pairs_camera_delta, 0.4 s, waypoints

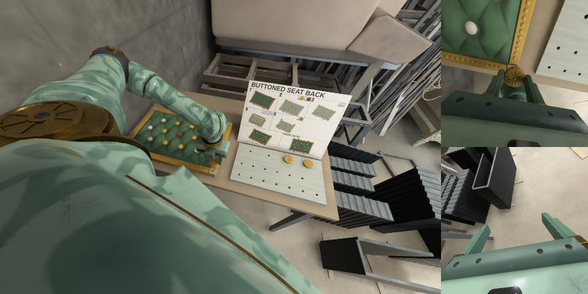R 397 788 448, 71 22 67, 10 91 -40, 110. L -26 53 600, 1 58 81, 96 22 -17, 42. Base. Head 43 54. Camera 1478, 0 -58 -81

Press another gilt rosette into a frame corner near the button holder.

R: position x=+0 y=+0 z=+0 rotation rx=+0.0 ry=+0.0 rz=+0.0 | L: position x=-5 y=+1 z=+0 rotation rx=-0.1 ry=-0.3 rz=+0.2 grip=-10 | base forward=+0 left=+0 turn_left=+0.0
